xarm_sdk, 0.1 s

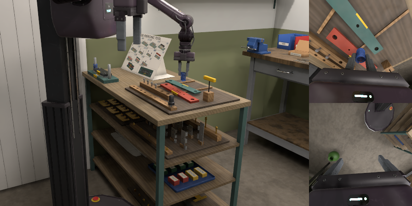R 339 -370 1236, 0 0 -100, 0 100 0, 110. L 334 527 942, 0 -14 -99, 100 -1 0, 29. Base. Camera 626 -1176 1361, -25 91 -33, 96 26 1
right.set_servo_cartesian([338.8, -369.9, 1236.3, 180.0, -0.2, 180.0])
right.set_gripper_position(850)
left.set_servo_cartesian([333.7, 526.8, 941.9, 179.7, 7.8, 89.2])
left.set_gripper_position(228)
base.move(0.0, 0.0, 0.0)

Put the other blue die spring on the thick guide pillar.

right.set_servo_cartesian([338.6, -369.9, 1236.4, 180.0, -0.1, 180.0])
left.set_servo_cartesian([275.2, 541.7, 949.1, 180.0, 8.0, 104.2])
left.set_gripper_position(0)
base.move(0.0, -0.1, 0.0)
